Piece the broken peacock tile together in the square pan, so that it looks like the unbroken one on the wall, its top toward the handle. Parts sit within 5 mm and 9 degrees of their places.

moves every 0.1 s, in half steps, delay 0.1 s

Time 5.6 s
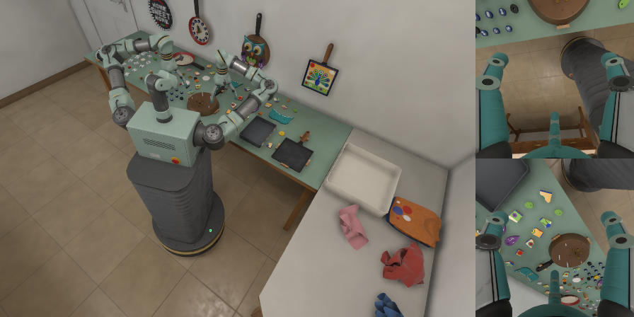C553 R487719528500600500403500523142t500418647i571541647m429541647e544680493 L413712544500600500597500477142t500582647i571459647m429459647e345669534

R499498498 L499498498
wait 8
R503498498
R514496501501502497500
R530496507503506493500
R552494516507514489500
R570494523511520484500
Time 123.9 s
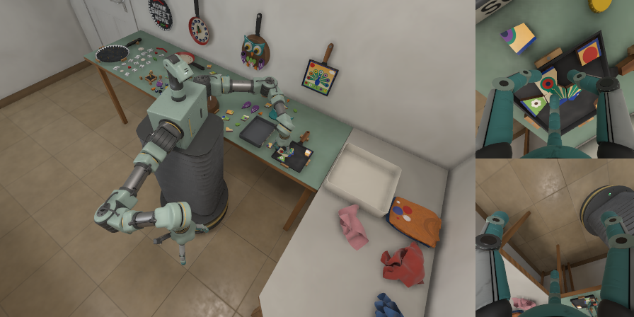C553 R462732323500600500502500600142t500418647i571541647m429541647e398702334 L581772478515596522553473581046t500531647i527484646m473484646e551702532

L496412535
L493414570
L488428603500502500500
L486456632
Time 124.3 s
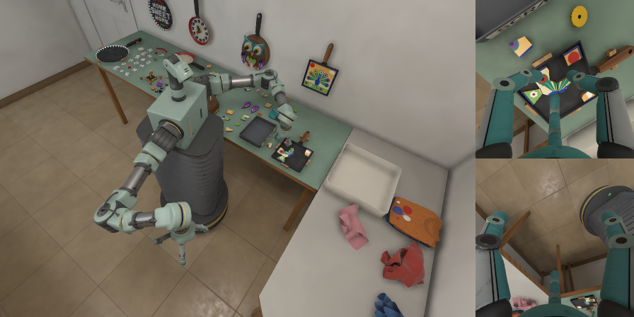C553 R462732323500600500502500600142t500418647i571541647m429541647e398702334 L581758484515596522553473581044t500530647i526485646m474485647e550692538

L485478645501502502500
L483494650
L483498650501502502500
L483500650
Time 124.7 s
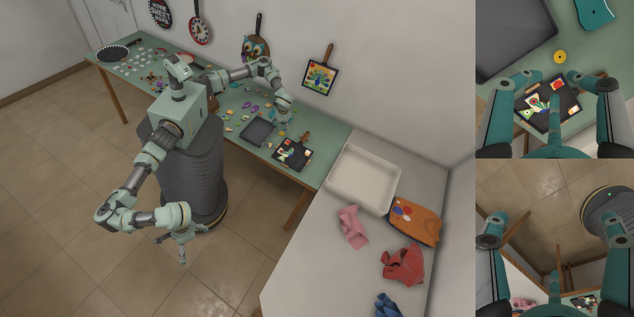C553 R462732323500600500502500600142t500418647i571541647m429541647e398702334 L578752508515596522554473580043t500530647i526485646m474485646e543688561

L483498650
L483498650502502499500
L483498650
L483500650
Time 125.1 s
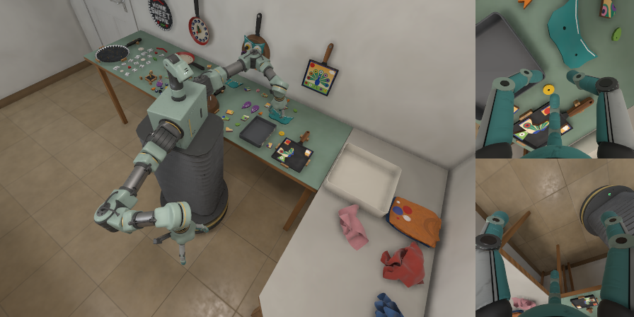C553 R462732323500600500502500600142t500418647i571541647m429541647e398702334 L575752535516596522555473579043t500530647i526485646m474485646e529690583

L485498649
L485500649501502502500
L486504647
L485524633
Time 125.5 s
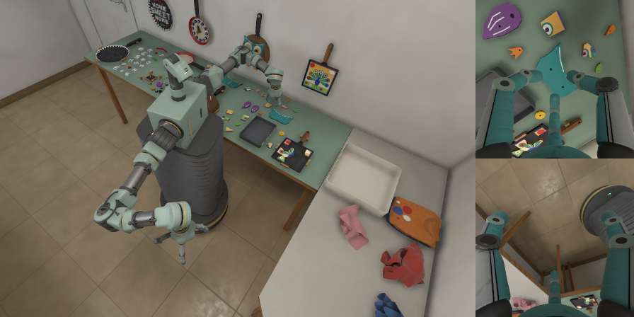C553 R462732323500600500502500600142t500418647i571541647m429541647e398702334 L572752566516596522556473579043t500530647i526485646m474485646e509697601

L487544613502502499500
L490562581
L492570549
L495564522
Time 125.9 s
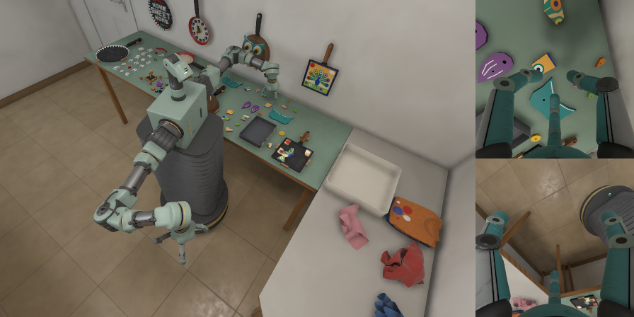C553 R462732324500600500502500600142t500418647i571541647m429541647e398702334 L570759584516596522556473578043t500530647i526485646m474485646e500701606

L498550508
L498528501
hold
hold
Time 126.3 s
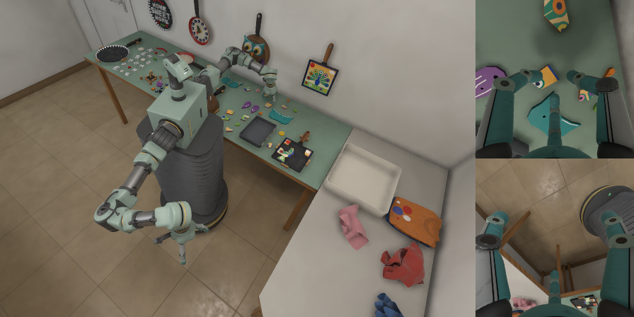C553 R462732323500600500502500600142t500418647i571541647m429541647e398702334 L570769587516596522557473578043t500530647i526485646m474485646e499702607

L498496501
hold
L498498501
L498506501
L497516499500502500500
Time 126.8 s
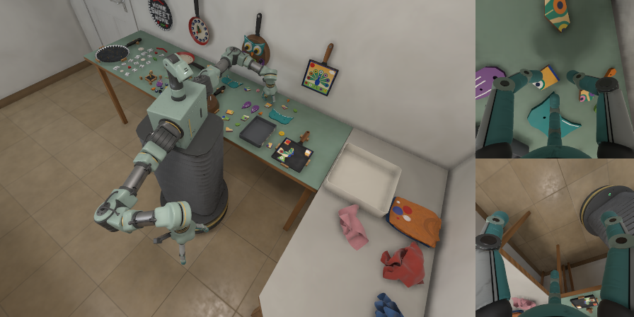C553 R462732323500600500502500600142t500418647i571541647m429541647e398702334 L570770587516596522556473578043t500530647i526485646m474485646e499702607

L499524498
L499528498
L500526500
L498522501499500498500t500495500i497502500m503502500
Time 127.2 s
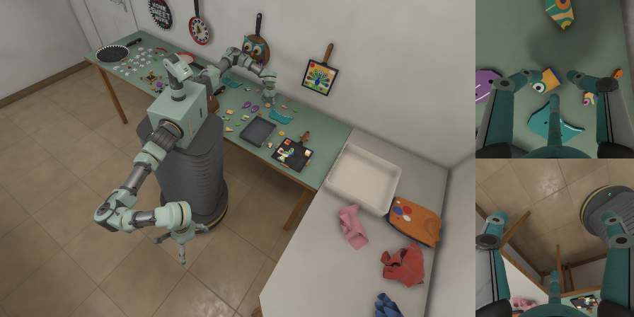C553 R462732323500600500502500600142t500418647i571541647m429541647e398702334 L570774586516596522557473577043t500530647i526485646m474485646e500703606

L498514501t500488500i491506500m510506500
L497508499t500488500i490506500m510506500
Lt500494500i491505500m506503500
Lt500499499i497500498m504501498
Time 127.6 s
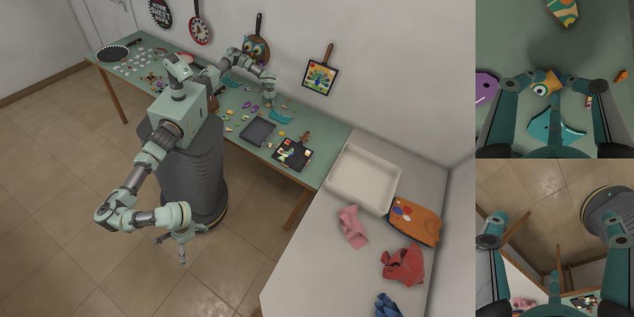C553 R462732323500600500502500600142t500418647i571541647m429541647e398702334 L570777586517596522557473577028t500518647i522490648m478490648e500703606

Lt500497498i492501496m508502496
Lt500493496i488504494m514505494
Lt500492496i484506493m516506493
Lm516506493
